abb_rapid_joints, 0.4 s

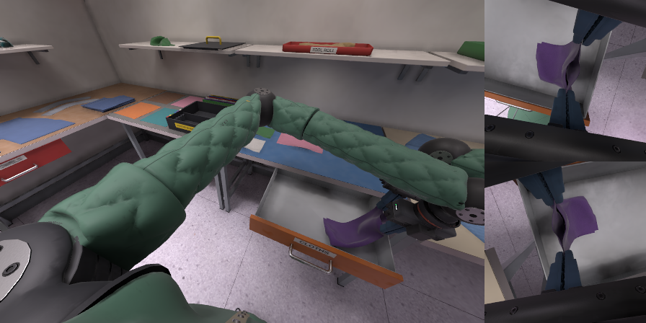R joints 89 63 -93 123 99 -83 -121, 608 -266 811, -15 17 -97, 2 98 17, 2. L joints 92 -2 -95 108 84 -96 108, 518 -261 812, 16 16 -97, -1 -99 -17, 2. Torso joints 506. Base. Camera 139 29 1274, 69 31 -65, 41 -91 -1
T_ROB_R: MoveAbsJ [89.1,63.3,-93.1,122.9,99.4,-82.7,-121.3], vmax, fine, tool0;
T_ROB_R: g_MoveTo 2.1;
T_ROB_L: MoveAbsJ [91.9,-1.8,-95.4,108.2,83.9,-96.4,108.3], vmax, fine, tool0;
T_ROB_L: g_MoveTo 1.7;
Set_torso [505.9];
Set_base [0.0,0.0,0.0];

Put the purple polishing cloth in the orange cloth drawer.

T_ROB_R: MoveAbsJ [90.5,66.2,-94.0,122.3,100.3,-83.4,-124.7], vmax, fine, tool0;
T_ROB_R: g_MoveTo 3.7;
T_ROB_L: MoveAbsJ [92.7,-5.1,-95.3,104.5,84.8,-96.0,107.8], vmax, fine, tool0;
T_ROB_L: g_MoveTo 0.0;
Set_torso [497.1];
Set_base [0.1,0.1,0.0];
